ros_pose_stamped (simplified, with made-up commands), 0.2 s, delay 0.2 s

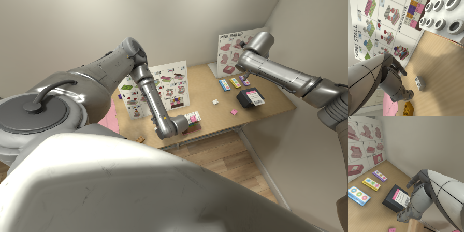R 768 -165 243, 3 -2 -100, 67 -74 4, 54, tips 11 3 134, 16 99 136, 7 47 80, -11 43 71. L 343 249 52, -37 42 -83, -74 -67 -1, 30, tips 13 -19 134, 16 -83 136, 7 -47 80, -11 -44 71. Base. Head 24 61. Camera 117 26 721, 44 20 -88, 41 -91 0
right_pose: {position: {x: 0.7684, y: -0.1647, z: 0.2425}, orientation: {x: 0.934, y: 0.357, z: 0.007, w: 0.016}}
right_gripper: {position: 0.0539}
right_thumb: {thumb_x: 0.0108, thumb_y: 0.0031, thumb_z: 0.1340}
right_index: {index_x: 0.0165, index_y: 0.0994, index_z: 0.1355}
right_middle: {middle_x: 0.0069, middle_y: 0.0469, middle_z: 0.0802}
right_ring: {ring_x: -0.0107, ring_y: 0.0434, ring_z: 0.0713}
left_pose: {position: {x: 0.3430, y: 0.2488, z: 0.0516}, orientation: {x: -0.875, y: 0.384, z: 0.266, w: 0.123}}
left_gripper: {position: 0.0299}
left_thumb: {thumb_x: 0.0133, thumb_y: -0.0185, thumb_z: 0.1340}
left_index: {index_x: 0.0163, index_y: -0.0825, index_z: 0.1356}
left_middle: {middle_x: 0.0068, middle_y: -0.0467, middle_z: 0.0797}
left_ring: {ring_x: -0.0108, ring_y: -0.0437, ring_z: 0.0710}
base: {forward: 0.0000, left: 0.0000, turn_left: 0.000}
head: {pan: 0.418, tilt: 1.066}

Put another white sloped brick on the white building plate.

right_pose: {position: {x: 0.7302, y: -0.0957, z: 0.1766}, orientation: {x: 0.935, y: 0.349, z: 0.024, w: 0.059}}
right_gripper: {position: 0.0310}
right_thumb: {thumb_x: 0.0150, thumb_y: 0.0192, thumb_z: 0.1224}
right_index: {index_x: 0.0166, index_y: 0.0816, index_z: 0.1234}
right_middle: {middle_x: 0.0062, middle_y: 0.0466, middle_z: 0.0802}
right_ring: {ring_x: -0.0107, ring_y: 0.0434, ring_z: 0.0714}
left_pose: {position: {x: 0.3713, y: 0.3161, z: 0.0993}, orientation: {x: -0.875, y: 0.384, z: 0.268, w: 0.124}}
left_gripper: {position: 0.0301}
left_thumb: {thumb_x: 0.0131, thumb_y: -0.0189, thumb_z: 0.1336}
left_index: {index_x: 0.0161, index_y: -0.0824, index_z: 0.1348}
left_middle: {middle_x: 0.0068, middle_y: -0.0469, middle_z: 0.0794}
left_ring: {ring_x: -0.0107, ring_y: -0.0437, ring_z: 0.0711}
base: {forward: -0.0001, left: 0.0001, turn_left: 0.000}
head: {pan: 0.417, tilt: 1.066}
